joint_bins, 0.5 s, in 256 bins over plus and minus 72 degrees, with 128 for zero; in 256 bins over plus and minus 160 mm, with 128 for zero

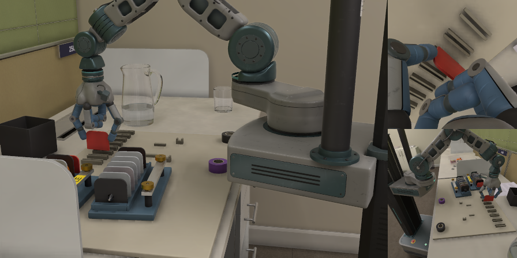R joints 30 -43 44 88 0 48 -1, 638 17 74, 0 -1 -100, 97 23 0, 65, tips 0 -42 157, -17 0 123, 0 42 158, 23 0 94. Torso joints 575. Base. Camera -241 1024 480, 47 -84 -29, -87 -48 -1

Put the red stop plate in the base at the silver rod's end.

136 105 101 159 127 124 134 79 128 128 128 128 128 128 128 128 128 128 128 128 127 128 128 128
